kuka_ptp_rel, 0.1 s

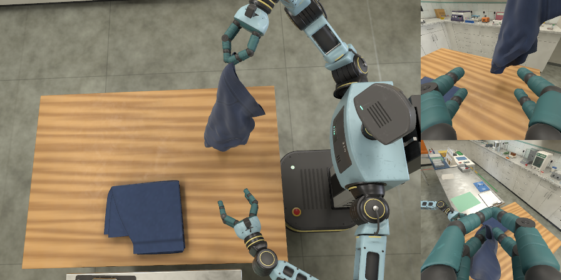R joints 132 32 -60 59 113 -86 81, 478 -111 1520, 52 74 -42, 84 -54 9, 0, tips 19 -3 130, 19 5 133, -19 8 134, -19 -7 133. L joints 90 86 -92 117 157 -39 16, 477 181 1101, 37 -89 -26, -92 -38 0, 76, tips 19 46 131, 19 -46 131, -19 -46 131, -19 46 131. Torso joints 682. Base. Camera 499 382 2420, 4 -30 -95, -100 2 -5

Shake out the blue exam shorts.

R: PTP_REL {A1 -0.03, A2 0.05, A3 0.01, A4 -0.02, A5 0.02, A6 -0.02, A7 -0.05}
L: PTP_REL {A1 0.02, A2 -0.05, A3 0.00, A4 0.05, A5 -0.09, A6 0.08, A7 0.11}
L: GRIP(76.0)
